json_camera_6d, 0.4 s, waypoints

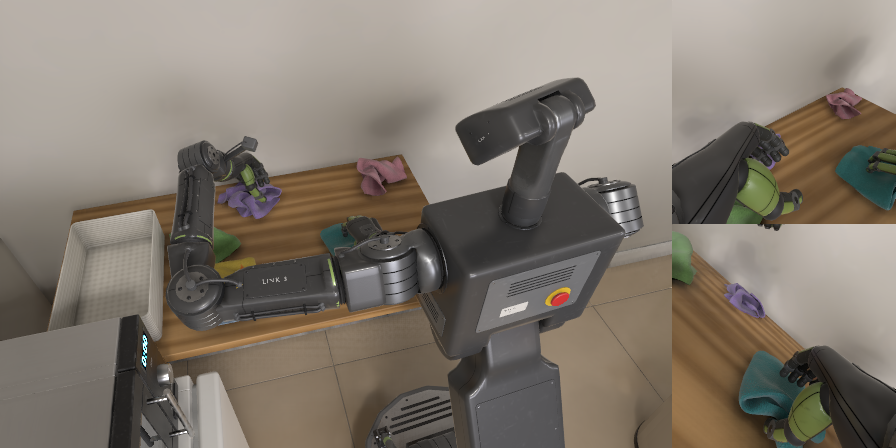R 45 54 1262, -12 40 91, -38 -86 32, 58, tips 15 10 124, 21 83 125, 4 83 125, -12 83 122, -27 86 109. L -173 -83 1155, 45 62 64, 5 70 -71, 47, tips 15 -16 124, 21 -78 125, 4 -77 125, -13 -78 122, -28 -80 109. Base. Camera 1863, -3 -71 -71
{"right": {"position": [0.045, 0.054, 1.262], "rotation": [-0.915, 0.311, -0.256, -0.384, -0.864, 0.324], "gripper": 0.058, "thumb": [0.015, 0.010, 0.124], "index": [0.021, 0.083, 0.125], "middle": [0.004, 0.083, 0.125], "ring": [-0.012, 0.083, 0.122], "little": [-0.027, 0.086, 0.109]}, "left": {"position": [-0.173, -0.083, 1.155], "rotation": [0.889, -0.356, -0.288, 0.049, 0.700, -0.712], "gripper": 0.047, "thumb": [0.015, -0.016, 0.124], "index": [0.021, -0.078, 0.125], "middle": [0.004, -0.077, 0.125], "ring": [-0.013, -0.078, 0.122], "little": [-0.028, -0.080, 0.109]}, "base": [0.000, 0.000, 0.000]}

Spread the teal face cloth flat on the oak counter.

{"right": {"position": [0.045, 0.054, 1.260], "rotation": [-0.915, 0.308, -0.259, -0.385, -0.856, 0.344], "gripper": 0.057, "thumb": [0.015, 0.011, 0.124], "index": [0.021, 0.083, 0.125], "middle": [0.004, 0.083, 0.125], "ring": [-0.013, 0.084, 0.121], "little": [-0.027, 0.086, 0.109]}, "left": {"position": [-0.173, -0.083, 1.156], "rotation": [0.889, -0.356, -0.288, 0.049, 0.700, -0.713], "gripper": 0.047, "thumb": [0.015, -0.016, 0.124], "index": [0.021, -0.078, 0.125], "middle": [0.004, -0.078, 0.125], "ring": [-0.012, -0.078, 0.122], "little": [-0.028, -0.081, 0.109]}, "base": [0.000, 0.000, 0.000]}
